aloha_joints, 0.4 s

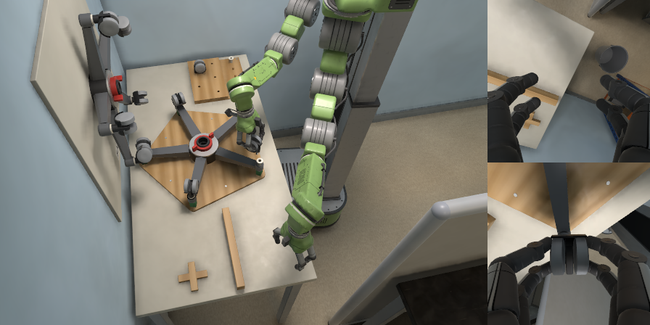R joints -56 23 30 52 142 135 -48, 333 267 164, -17 10 -98, -54 -84 1, 37, tips 18 -26 145, 18 28 146, -18 27 146, -18 -26 145. L joints 72 24 35 50 125 141 -6, 248 705 197, 0 0 -100, -51 86 0, 78, tips 18 47 146, 18 -47 147, -18 -47 146, -18 47 147. Torso joints 805. Base. Camera 426 1109 1259, -4 -57 -82, -100 6 1
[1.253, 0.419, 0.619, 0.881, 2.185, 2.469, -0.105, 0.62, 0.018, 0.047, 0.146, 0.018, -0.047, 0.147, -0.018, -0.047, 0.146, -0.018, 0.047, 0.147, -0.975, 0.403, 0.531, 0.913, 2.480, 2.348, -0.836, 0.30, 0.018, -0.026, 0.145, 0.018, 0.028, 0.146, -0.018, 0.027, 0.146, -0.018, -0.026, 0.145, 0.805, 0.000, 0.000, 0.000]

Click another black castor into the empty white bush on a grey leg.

[1.253, 0.417, 0.622, 0.881, 2.183, 2.472, -0.107, 0.62, 0.018, 0.048, 0.146, 0.018, -0.048, 0.147, -0.018, -0.047, 0.146, -0.018, 0.047, 0.147, -1.011, 0.476, 0.481, 0.859, 2.514, 2.293, -0.852, 0.18, 0.018, 0.015, 0.122, 0.018, -0.030, 0.106, -0.018, -0.029, 0.107, -0.018, 0.028, 0.108, 0.805, 0.000, 0.000, 0.000]
